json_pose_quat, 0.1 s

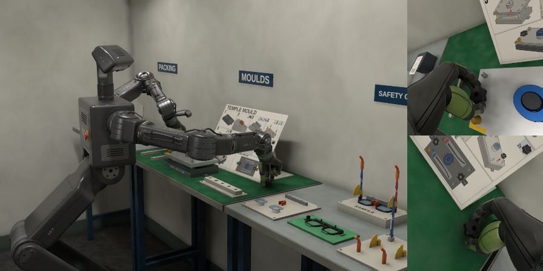R 579 -302 18, -1 0 -100, 80 60 -1, 31, tips 15 24 124, 24 71 126, 6 69 125, -9 40 61, -21 39 55. L 386 158 88, -1 -1 -100, -72 -69 1, 32, tips 16 -22 124, 24 -69 125, 7 -69 125, -10 -43 56, -22 -42 51. Base. Camera -385 -1927 600, 38 90 -20, 92 -39 -1
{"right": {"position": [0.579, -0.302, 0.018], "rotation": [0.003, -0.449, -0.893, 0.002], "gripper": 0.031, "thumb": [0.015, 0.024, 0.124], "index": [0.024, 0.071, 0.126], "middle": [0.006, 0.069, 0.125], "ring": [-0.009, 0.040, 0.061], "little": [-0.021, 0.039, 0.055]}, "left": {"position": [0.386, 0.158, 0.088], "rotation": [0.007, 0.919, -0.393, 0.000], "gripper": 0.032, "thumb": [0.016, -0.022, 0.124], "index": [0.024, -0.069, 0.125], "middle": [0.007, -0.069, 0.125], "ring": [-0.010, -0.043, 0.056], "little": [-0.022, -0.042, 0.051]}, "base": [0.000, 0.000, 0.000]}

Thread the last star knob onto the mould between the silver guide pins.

{"right": {"position": [0.578, -0.301, 0.019], "gripper": 0.016, "thumb": [0.016, 0.041, 0.120], "index": [0.023, 0.061, 0.124], "middle": [0.006, 0.062, 0.123], "ring": [-0.009, 0.040, 0.058], "little": [-0.021, 0.040, 0.053]}, "left": {"position": [0.386, 0.158, 0.087], "gripper": 0.017, "thumb": [0.017, -0.039, 0.120], "index": [0.023, -0.062, 0.124], "middle": [0.006, -0.062, 0.123], "little": [-0.021, -0.042, 0.051]}}
